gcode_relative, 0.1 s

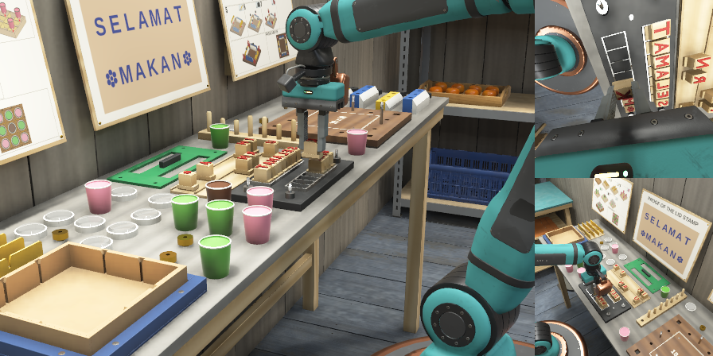R 389 -98 86, 1 0 -100, 100 -6 1, 27. Camera -34 1165 455, 36 -88 -31, -93 -38 -1

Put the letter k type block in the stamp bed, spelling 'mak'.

G91 G1 X0.4 Y-0.1 Z-5.5 A0.0 B0.0 C0.0 S18.1
